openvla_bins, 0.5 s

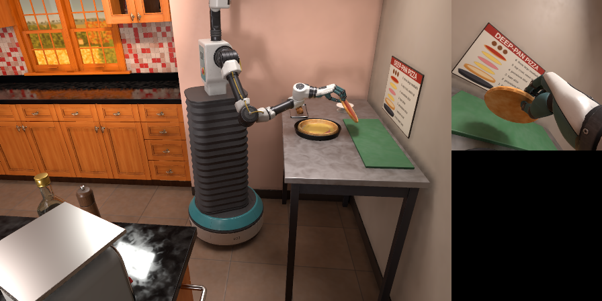R 609 -267 1657, 78 62 12, 58 -63 -52, 6, tips 15 39 123, 21 59 125, 4 60 124, -13 60 121, -28 60 109. Base. Camera 740, -5 -89 -46

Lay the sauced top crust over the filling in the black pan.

124 127 126 128 128 127 0 128 128 128 128 128 128 128 128 128 128 128 128 128 128 128 27 120 146
